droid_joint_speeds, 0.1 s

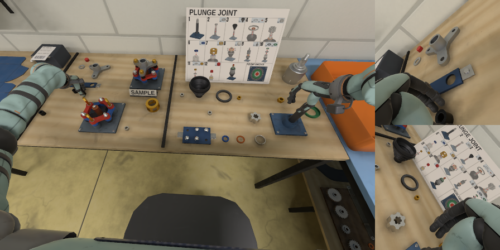R joints 66 100 -67 124 88 -47 44, 460 -322 163, 0 0 -100, 94 34 0, 25, tips 13 21 105, 18 58 106, 4 58 105. L joints 46 58 -31 53 66 -56 42, 617 538 17, 0 0 -100, -91 -42 0, 29, tips 13 -19 105, 18 -60 106, 3 -60 105. Torso joints 233. Base. Camera 138 5 542, 52 4 -86, 6 -100 -1

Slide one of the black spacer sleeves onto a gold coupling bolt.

[0.00, 0.00, 0.00, 0.00, 0.00, 0.00, 0.00, 0.68, 0.000, 0.000, 0.000, 0.000, 0.000, 0.000, 0.000, 0.000, 0.000, 0.05, -0.04, -0.02, -0.07, 0.00, -0.05, 0.01, 0.64, 0.000, 0.000, 0.000, 0.000, 0.000, 0.000, 0.000, 0.000, 0.000, 0.000, 0.000, 0.000, 0.00]
